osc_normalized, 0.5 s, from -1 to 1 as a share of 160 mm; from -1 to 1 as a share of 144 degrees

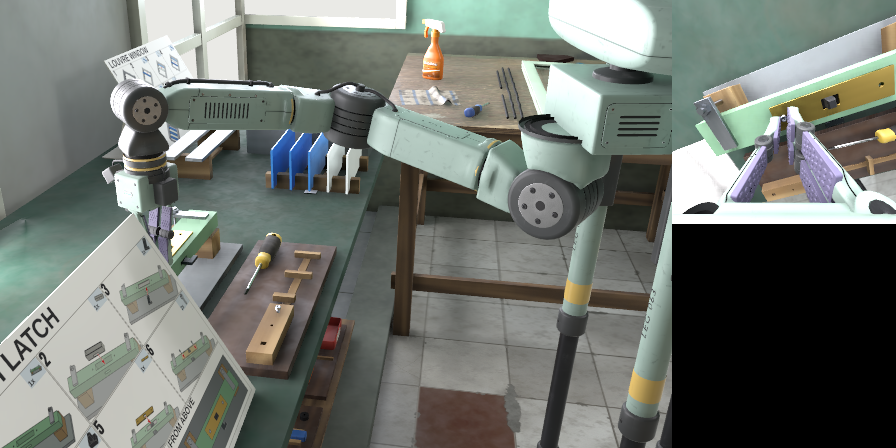R 841 -62 912, 0 0 -100, -53 -85 0, 8. Base. Camera 599 956 1419, -4 -91 -41, -100 4 1

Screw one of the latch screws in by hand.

[0.037, 0.016, -0.001, 0.000, 0.000, -0.420, 1.00, 0.000, 0.000, 0.000]
